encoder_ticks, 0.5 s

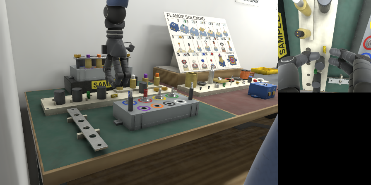R joints 124 6 -129 101 -50 26 1, 740 69 72, 0 0 -100, -100 -4 0, 24, tips 0 -24 159, 15 22 160, -15 22 160. Torso joints 603. Base. Camera 55 386 268, 81 -51 -28, -52 -85 4
3454,2117,582,3194,1475,2349,2054,24,0,-24,159,15,22,160,-15,22,160,603,0,0,2048

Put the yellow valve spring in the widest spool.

3440,2116,582,3193,1475,2337,2053,24,0,-24,159,15,23,160,-15,22,161,604,0,0,2048
